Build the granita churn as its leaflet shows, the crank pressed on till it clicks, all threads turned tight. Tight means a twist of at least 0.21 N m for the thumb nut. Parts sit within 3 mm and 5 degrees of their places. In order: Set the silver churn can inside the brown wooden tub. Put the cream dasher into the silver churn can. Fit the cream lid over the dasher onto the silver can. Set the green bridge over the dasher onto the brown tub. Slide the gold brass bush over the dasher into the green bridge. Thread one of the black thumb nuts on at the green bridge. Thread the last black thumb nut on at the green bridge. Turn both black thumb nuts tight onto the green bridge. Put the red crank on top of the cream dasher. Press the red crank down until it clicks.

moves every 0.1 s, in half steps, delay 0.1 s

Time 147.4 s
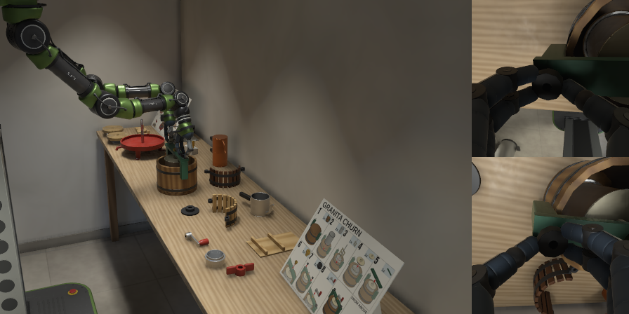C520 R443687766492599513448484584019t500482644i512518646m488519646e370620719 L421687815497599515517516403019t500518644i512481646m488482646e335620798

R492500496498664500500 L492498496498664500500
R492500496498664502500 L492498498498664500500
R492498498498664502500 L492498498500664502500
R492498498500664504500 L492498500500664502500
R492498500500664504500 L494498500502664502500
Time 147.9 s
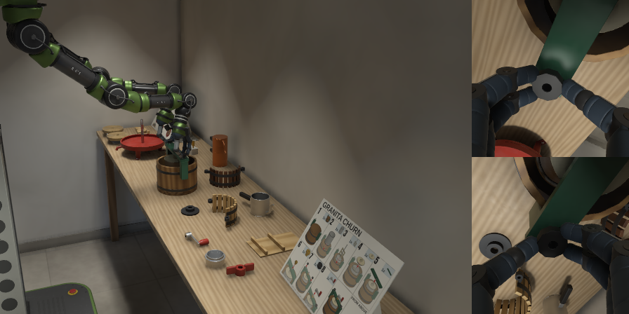C520 R442687766509599513553484584019t500482644i512518646m488519646e377611723 L420687815513599509420516442019t500518644i512481646m488482646e344611799

R492500502500664504500 L494498502502664502500
R492500502500666502500 L494498502502666502500
R492500504502666502500 L496498502504666502500
R494500504504666502500 L498498504504666502500
R496498504504664502500 L498498502504666500500
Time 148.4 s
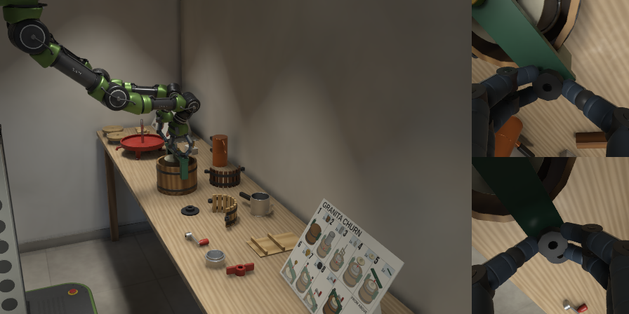C520 R442687766516599497598484489019t500482644i512518646m488519646e379612719 L420687816514599492413516546019t500518644i512481646m488482646e344612795

R496500506504664502500 L500498502504666500500
R498500506504664502500 L500498502504666500500
R500500504504666500500 L502498502506666498500
R500500504504666500500 L502498500504666498500
R502500502504664498500t500509497i500494498m500492497 L502500500504664496500t500491497i500508497m500507497
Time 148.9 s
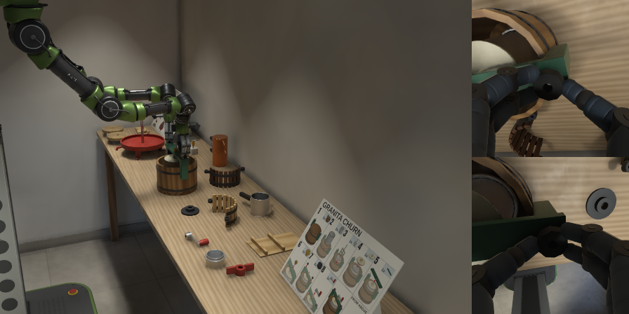C520 R442687767505599484532484407019t500482644i512518646m488519646e373621713 L421687816499599484504516599019t500518644i512482646m488482646e336621792

R502500500504664498500t500503499i500498499m500497499 L502500498502664496500t500497499i500503499m500502499
R502500498504648496500t500499500i500501500m500501500 L502500496502648496500t500501500i500499500m500499500
R502498500504564496500t500498500i500502500m500502500 L502498498504566496500t500501500i500497500m500497500
R500498502502468498500t500498500i500504500m500504500 L502496500504468496500t500502500i500496500m500496500
R498498504502392498500t500497500i500505500m500505500 L500496502502392498500t500503500i500495500m500495500
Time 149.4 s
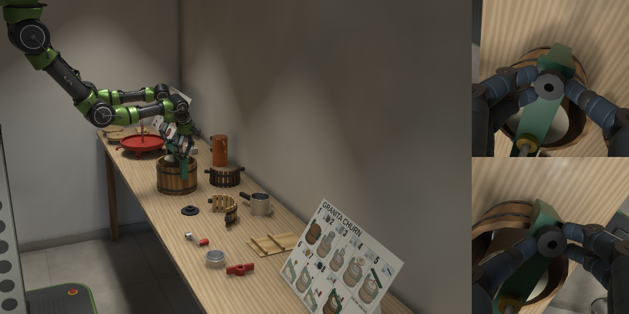C520 R443687767492599487450485415023t500479644i512519646m488520646e366627711 L421687816488599491578515560023t500521645i512480646m488481646e329627792

R496498504502356500500t500493501i500507501m500506500 L498498504502354498500t500506500i500494500m500493500
R494496504502342500500t500492501 L496498506502342498500t500507501i500495501m500494501
R492496502502338500500t500495501 L494496506504338500500t500506501
R490496500504336500500 L492496504502336500500t500502501
R490496498502336502500 L490496502502336500500m500499500
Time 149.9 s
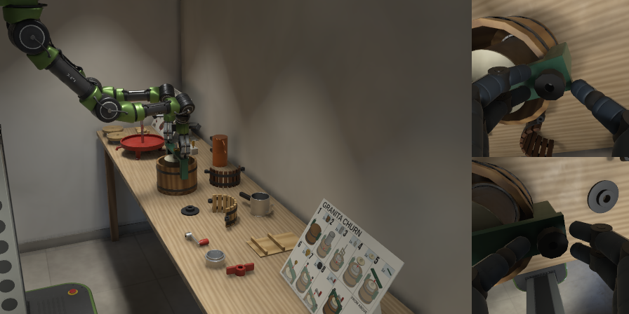C520 R442687767507599486542484411038t500471645i512526647m488527646e372622713 L421687816501599485494515599038t500529645i512473646m488474647e335622791

R490496496502336502500 L488496500502336500500t500499500
R490496496500336502500 L490496498502338502500
R490496494500336504500 L490496496502338502500
R492496494500336504500 L490496496500338504500
R494496492500338504500 L490496494500336502500
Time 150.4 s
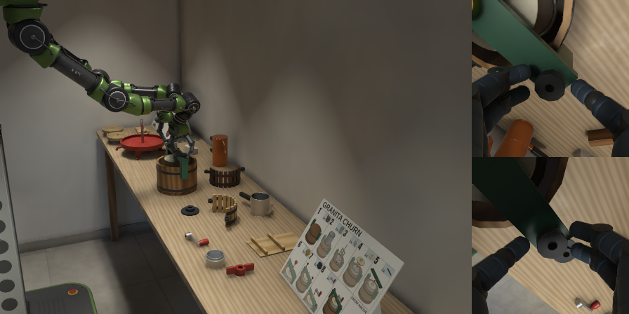C520 R442687766516599500599484500038t500471645i512527647m488527646e379613719 L420687816515599495409516537038t500528646i512473647m488473647e344613794

R494496492498338502500 L492496494500336502500
R496496492498336502500 L494496492500336502500
R496496492498336500500 L494496492498336502500
R500496490498336500500 L496498492498336502500
R502498492498336500500 L500498492498336500500
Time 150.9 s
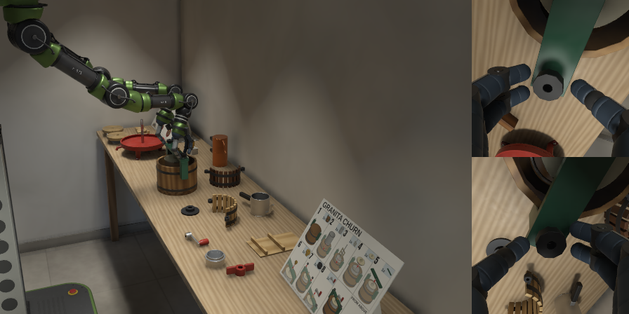C520 R442687766507599514544484589038t500471645i512527647m488527646e378611723 L420687815511599511427516434038t500528646i512473647m488473647e345611798

R504496494498336500500 L502498494498336500500
R504498496496336498500t500503500i500497500m500497500 L502496494496336500500t500497500i500503500m500503500
R504498496498336498500t500502500i500498500m500499500 L502496494496336498500t500496499i500503499m500503499
R504498498498336498500t500507499i500494499m500495499 L502498496498336498500t500497500i500503500m500503500
R502498500498336498500t500501500i500499500m500499500 L502500498498336498500t500495499i500504499m500504499
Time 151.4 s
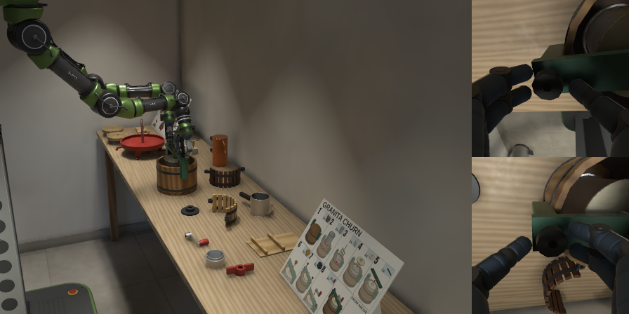C520 R443687766490599512439484578034t500473645i512525647m488525646e370619720 L421687815495599515528515405033t500526645i512475646m488475646e336619799

R502500502500336498500t500505499i500495499m500496499 L504500500498338498500t500498500i500502500m500502500
R500500504500338496500t500501501i500498501m500498501 L502500502500338498500t500496500i500504500m500504500
R500500506502346496500t500503501i500496501m500497501 L502500504500346498500t500496501m500504501
R498500504502388496500t500498501m500497501 L500500502500386496500i500504500
R500498502502434496500t500501500i500498500m500499500 L500498502500434496500t500498499i500501500m500501500
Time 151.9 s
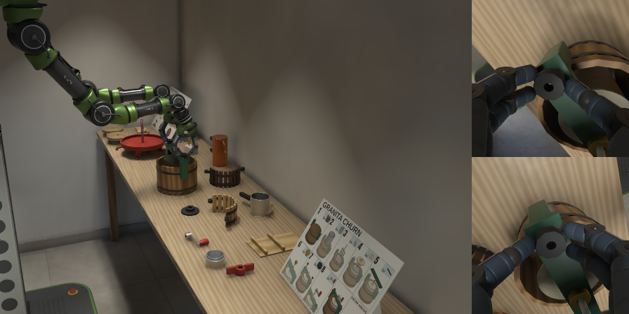C520 R443687766485599497403484481026t500478646i512520647m488522647e365626714 L421687815485599503597516482025t500521646i512480646m488480647e329626795

Rt500508498i500494498m500495499 Lt500494497i500504499m500503498
Rt500514495i500490496m500491497 Lt500490496i500507498m500507497
Rt500515494i500488495m500489496 Lt500488495i500509497m500509497
Rt500513495i500488495 Lt500491497i500508498m500506498
R498496498500510500500i500487496m500489497 L498496498500508500500
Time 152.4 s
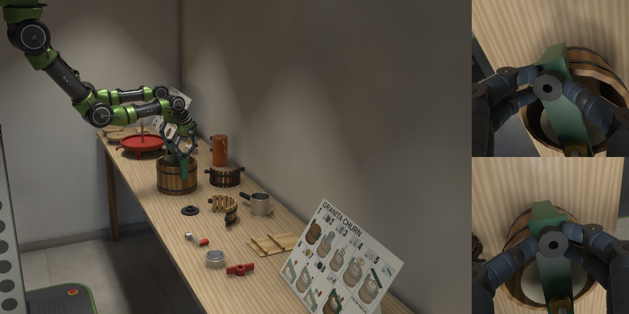C520 R443688767487599495408486463020t500481644i512519646m488519646e364628712 L421687815486599500599514501020t500518644i512481646m488482646e327627794

R500494496500550500500t500508498i500491497m500493498 L498496496500550500500m500506498
R502492496498598500500 L500494494502598500500t500492498
R502492494498636500500 L500494492500636500500
R502492492498656498500 L498494492500654498500
R500492490500662498500t500511496i500490497m500492497 L498494492498660498500t500491497i500509497m500507498
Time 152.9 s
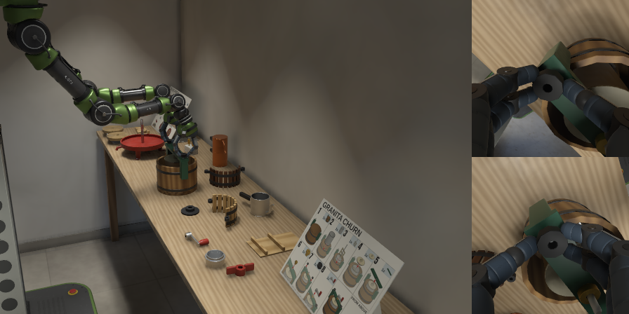C520 R443687766485599502402484512020t500481645i512518646m488519646e365626714 L421687815486599508587516452020t500519645i512481646m488482646e329626795

R498492490500664498500t500512496i500489497m500491497 L496494490498664498500
R496492490498664498500t500513495i500488496m500489496 L494494492498664498500t500490497i500510497m500508498
R494494492498664498500 L494494492496664500500t500489496i500511496m500509497
R494494492498664500500 L492494494496664500500t500488496i500512496m500510497
R492494492498664500500i500489496m500491497 L492494494498664500500
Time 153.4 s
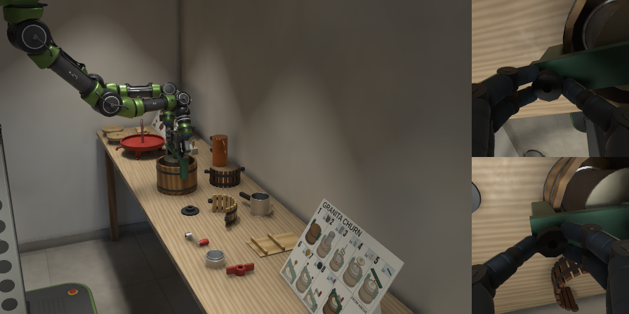C520 R443687766495599514468485594020t500481645i512518647m488518646e371619720 L421687815501599515496515401019t500518645i512481646m488481646e337619799

R492494494498664502500 L492494496498664500500
R490494496498664502500 L492494498500664502500
R490494496498664502500t500512496 L492494498500664502500
R490492498500664502500 L492494500500666502500
R490494500500664502500 L492494500502666502500
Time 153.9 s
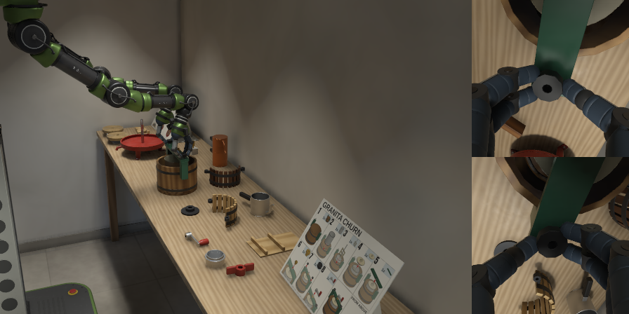C520 R442687766511599510571485569020t500481645i512518647m488518646e379610723 L420687815514599505409515461019t500518645i512482646m488482646e345611799

R490494502500664502500 L494494502502666502500t500490496i500510496m500508497
R492494502500664502500t500511496i500490496m500492497 L494494502504664502500
R492494504502664502500 L496494502504664502500i500509497
R494494504502664500500 L498496502504666500500
R496494504502664500500 L498494502504666500500t500488495i500510496m500509497
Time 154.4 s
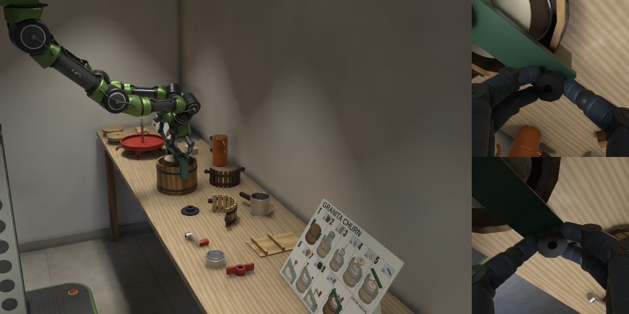C520 R442688766514599495593485466020t500481645i512517647m488518646e378614718 L420687816511599489425515564019t500519645i512482646m488482646e343614794

R498494504502664500500 L500496502504666500500t500487495
R500494504502664500500 L502496502504666498500
R502494504502664500500 L502496502504666498500
R502494502502664500500t500508498i500493498m500495499 L504494500502666496500t500490497i500507498m500506498
R502494500502664498500t500503499i500498499m500498499 L504496498502664496500t500497499i500502499m500502499
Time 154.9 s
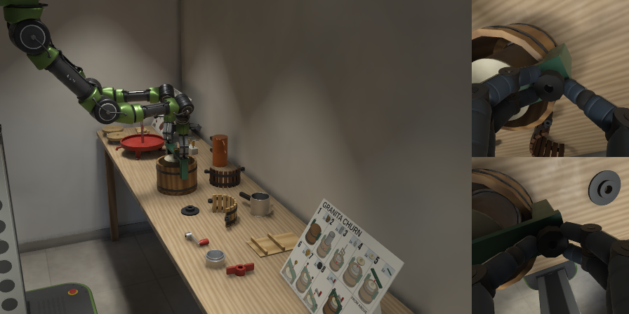C520 R442688767501599484510484402020t500481645i512518647m488518646e370623712 L421687816495599485526516595019t500519645i512483646m488483646e334623791

R504494498502648498500t500499500i500501500m500501500 L504496496502648496500t500501500i500499500m500499500
R502494500502564498500t500498500i500502500m500502500 L502494498502564496500t500502500i500498500m500498500
R500494500502468498500t500497500i500503500m500503500 L502494500502468496500t500503500i500497500m500496500
R496496502502390500500t500496500i500504500m500504500 L500494502502392498500t500504500i500496500m500495500
R494498502502354500500t500494500i500508500m500506500 L498496504502356498500t500506500i500492500m500493500
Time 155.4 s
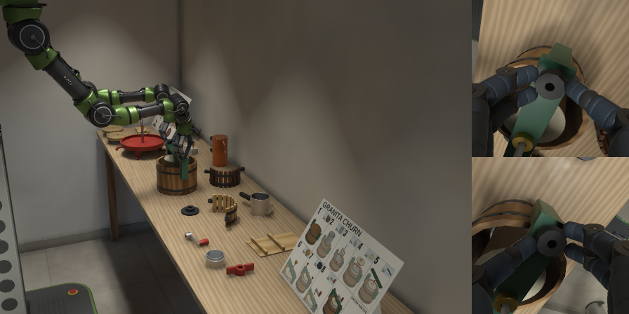C520 R443687767494599486460485410026t500478645i512520647m488521647e366627711 L421687815489599489570515570026t500523645i512480646m488480646e329627792

R492498504502342500500i500506500 L496498506504342498500
R490498504502338500500 L494498506504338500500
R490496500502336502500 L492496504504336500500m500498500
R490496498502336502500m500501500 L490496502502336500500
R490496496502336502500 L490496500502336502500
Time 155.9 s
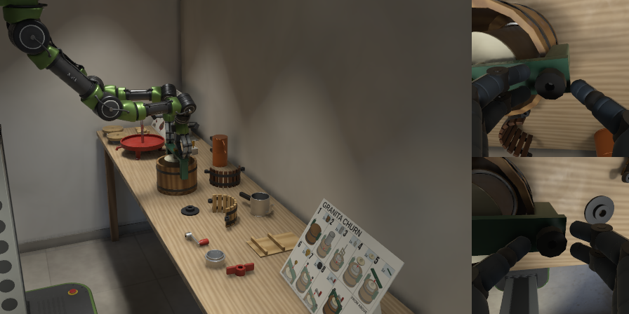C520 R442687767510599488560484422037t500472645i512527647m488526647e373621713 L421687816504599485472515595038t500528645i512473646m488474646e337620792

R490496496502336502500 L490496498502336502500
R490496494500336502500 L490496496502336502500
R492496494500336502500 L490496496500338502500
R492496492498338504500 L490496494500338502500
R494496492498338502500 L492496494500338502500
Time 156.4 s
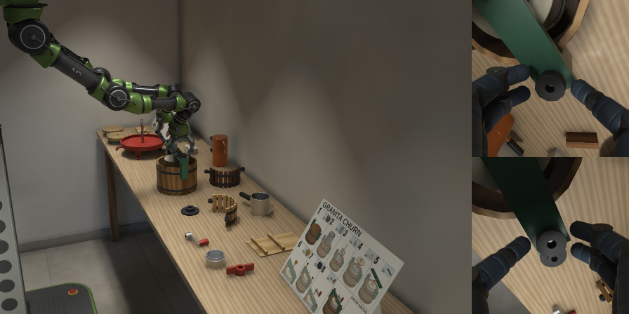C520 R442687766515599505594484531037t500472645i512527647m488527647e380611721 L420687815515599499401515505038t500528645i512473646m488473646e346610796

R496496492498338502500 L492496492498336502500
R498498490498336502500 L494496492498336502500
R500496490498336500500 L496496492498336502500
R502496492498336500500 L500496492498336502500
R502496494498336498500 L500496492498336500500
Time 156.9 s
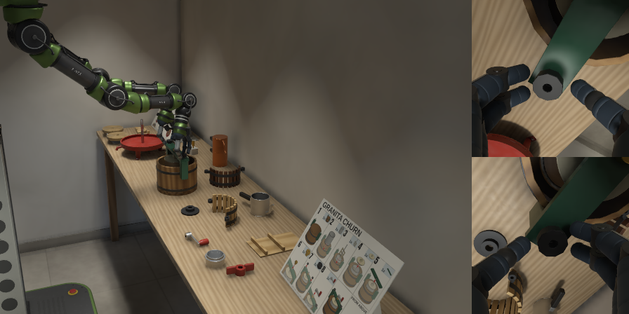C520 R442687765503599515524484596037t500472645i512527647m488527647e377612722 L420687815509599513443515419038t500528645i512473646m488473646e343612799

R504498496496336498500t500503500i500497500m500497500 L502496492498336500500t500497500i500503500m500503500
R504498496496336498500t500503499i500496499m500497499 L502498494498336498500t500498500i500501500m500501500
R504498498498336498500t500502500i500497500m500497500 L504498496498336498500t500493498i500505499m500505499
R504498500498336498500t500504499i500496499m500496499 L504500498498336498500t500499500i500500501m500500501
R502500502500336498500t500502501i500497500m500498500 L504500500498336498500t500495499i500504500m500504500
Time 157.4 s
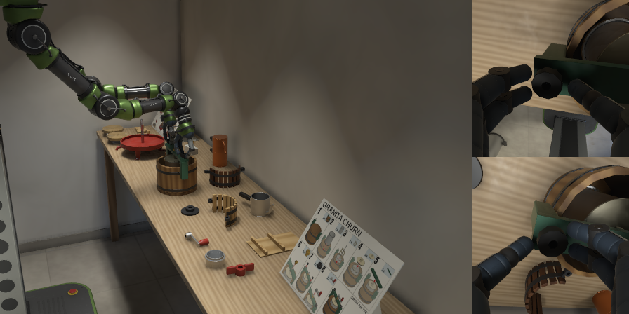C520 R443687765488599510424484563032t500475645i512524647m488524646e369621718 L421687814493599514549515414031t500524644i512475646m488476646e334622798

R500500504500336498500t500503501i500495500m500496500 L502500504500338498500t500500501i500501501m500501501
R498500506500346496500t500503501m500496501 L500500504500346496500t500497501i500504500m500504500
R500500504502388496500t500504500i500497500 L500498504500388496500t500497501i500504500m500504500
R500498502502436496500t500503499m500499500 L500498500500434496500i500505500m500504500
Rt500507497i500495498m500496498 Lt500497499i500503499m500503499
